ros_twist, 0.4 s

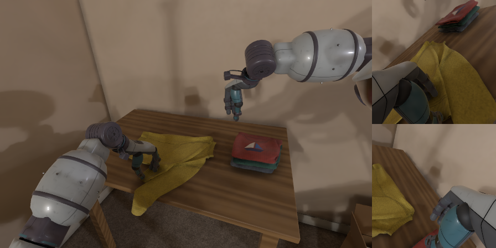R 759 -126 214, 0 0 -100, 99 -13 0, 36, tips 21 30 153, 30 87 155, 6 86 154. L 756 243 25, 0 0 -100, -53 85 0, 36, tips 21 -30 153, 30 -86 155, 6 -86 154. Base. Camera 139 238 551, 85 -23 -48, -29 -96 -5

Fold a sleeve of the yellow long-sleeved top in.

right_twist: {linear: {x: 0.000, y: 0.000, z: 0.000}, angular: {x: 0.00, y: 0.00, z: 0.00}}
right_gripper: {position: 0.037}
right_thumb: {thumb_x: 0.000, thumb_y: 0.000, thumb_z: 0.000}
right_index: {index_x: 0.000, index_y: 0.000, index_z: 0.000}
right_middle: {middle_x: 0.000, middle_y: 0.000, middle_z: 0.000}
left_twist: {linear: {x: 0.000, y: 0.000, z: -0.014}, angular: {x: 0.00, y: 0.00, z: 0.00}}
left_gripper: {position: 0.036}
left_thumb: {thumb_x: 0.000, thumb_y: -0.002, thumb_z: 0.002}
left_index: {index_x: 0.000, index_y: 0.000, index_z: 0.000}
left_middle: {middle_x: 0.000, middle_y: 0.000, middle_z: 0.000}
cmd_vel: {linear: {x: 0.000, y: 0.000}, angular: {z: 0.000}}
